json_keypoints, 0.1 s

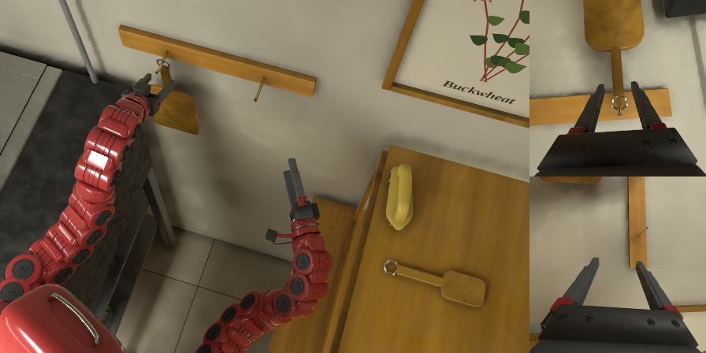R 705 -246 1409, 87 49 5, -1 -9 100, 69. L 813 125 1465, 84 0 -54, 0 100 0, 49. Camera 65 -344 2834, 39 10 -92, 29 -96 2
{"right": {"points": [601.0, -304.8, 1402.9, 705.9, -242.0, 1365.1, 704.9, -250.1, 1453.7]}, "left": {"points": [711.8, 125.6, 1529.6, 813.0, 159.9, 1465.2, 813.0, 91.0, 1465.3]}}

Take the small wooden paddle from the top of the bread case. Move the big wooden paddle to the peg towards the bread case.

{"right": {"points": [578.9, -313.4, 1385.7, 700.8, -276.1, 1384.3, 678.6, -299.6, 1464.0]}, "left": {"points": [712.5, 124.9, 1531.6, 816.2, 159.4, 1471.1, 816.2, 90.5, 1471.1]}}
